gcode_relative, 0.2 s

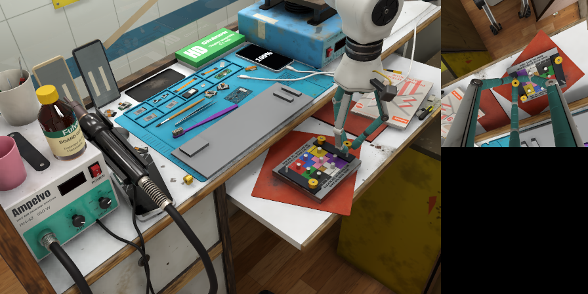R 546 -108 769, 0 0 -100, 82 57 0, 12, tips 0 -11 199, 12 7 199, -11 7 199. Base. Camera 235 498 1339, 57 -49 -65, -70 -71 -8

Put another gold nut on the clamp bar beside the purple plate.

G91 G1 X-1.4 Y-1.2 Z-1.4 A0.0 B0.0 C6.6 S0.0
